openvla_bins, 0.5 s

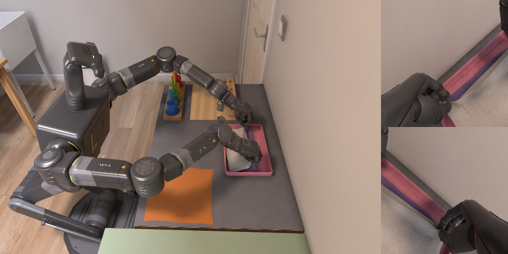R 242 132 1093, 18 72 67, 98 -18 -7, 0, tips 15 46 121, 23 56 125, 4 59 124, -13 54 122, -28 56 110. L 253 -11 1252, 18 75 64, -97 1 26, 0, tips 18 -46 122, 25 -56 126, 4 -52 124, -12 -48 121, -28 -51 109. Base. Camera 891, -4 -74 -67

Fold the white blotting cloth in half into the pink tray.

143 136 134 128 130 125 0 128 128 128 128 128 128 128 128 128 128 128 128 128 128 128 143 136 133 127 131 124 0 128 128 128 128 128 128 128 128 128 128 128 128 128 128 128 128 128 128
